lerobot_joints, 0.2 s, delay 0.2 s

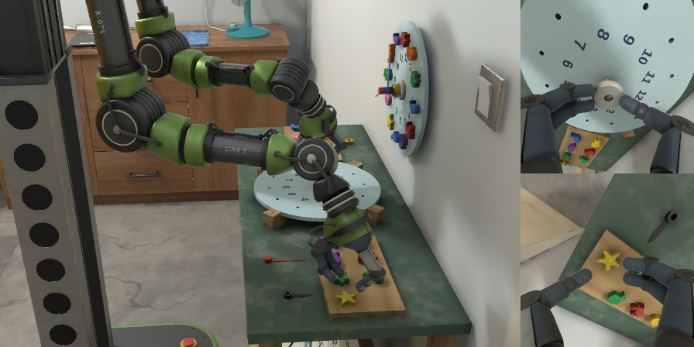R joints 19 -1 90 -27 -53 -139, 489 -411 50, 5 -5 -100, -63 77 -7, 39, tips 0 -28 129, 12 27 130, -12 27 130. L joints -35 6 89 -32 -70 -121, 495 -2 83, 1 -4 -100, 94 33 0, 30, tips 0 24 128, 12 -24 131, -12 -23 130. Torso joints 746. Base. Camera 277 -1315 728, 6 89 -44, 100 -7 -1
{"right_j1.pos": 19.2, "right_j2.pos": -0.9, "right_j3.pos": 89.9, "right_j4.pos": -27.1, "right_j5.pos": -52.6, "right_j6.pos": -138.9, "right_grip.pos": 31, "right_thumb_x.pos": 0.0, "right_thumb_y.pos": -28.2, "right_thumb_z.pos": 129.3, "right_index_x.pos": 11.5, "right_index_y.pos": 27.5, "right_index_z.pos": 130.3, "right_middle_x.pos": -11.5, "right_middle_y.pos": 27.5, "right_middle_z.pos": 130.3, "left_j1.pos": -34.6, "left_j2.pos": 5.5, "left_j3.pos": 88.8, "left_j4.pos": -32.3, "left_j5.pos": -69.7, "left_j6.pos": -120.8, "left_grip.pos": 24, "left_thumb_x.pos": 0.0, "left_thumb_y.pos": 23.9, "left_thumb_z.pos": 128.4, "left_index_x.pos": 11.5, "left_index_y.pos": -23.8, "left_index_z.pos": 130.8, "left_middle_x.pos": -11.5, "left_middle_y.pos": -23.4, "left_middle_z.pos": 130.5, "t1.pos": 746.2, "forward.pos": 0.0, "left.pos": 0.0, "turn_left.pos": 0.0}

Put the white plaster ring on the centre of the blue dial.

{"right_j1.pos": 19.2, "right_j2.pos": -0.8, "right_j3.pos": 89.7, "right_j4.pos": -27.1, "right_j5.pos": -52.6, "right_j6.pos": -138.9, "right_grip.pos": 31, "right_thumb_x.pos": 0.0, "right_thumb_y.pos": -28.5, "right_thumb_z.pos": 129.4, "right_index_x.pos": 11.5, "right_index_y.pos": 27.6, "right_index_z.pos": 130.2, "right_middle_x.pos": -11.5, "right_middle_y.pos": 27.6, "right_middle_z.pos": 130.2, "left_j1.pos": -34.6, "left_j2.pos": 6.1, "left_j3.pos": 82.4, "left_j4.pos": -33.5, "left_j5.pos": -64.9, "left_j6.pos": -117.3, "left_grip.pos": 12, "left_thumb_x.pos": 0.0, "left_thumb_y.pos": 5.9, "left_thumb_z.pos": 118.9, "left_index_x.pos": 11.5, "left_index_y.pos": -7.8, "left_index_z.pos": 122.9, "left_middle_x.pos": -11.5, "left_middle_y.pos": -8.5, "left_middle_z.pos": 123.5, "t1.pos": 746.2, "forward.pos": 0.0, "left.pos": 0.0, "turn_left.pos": 0.0}
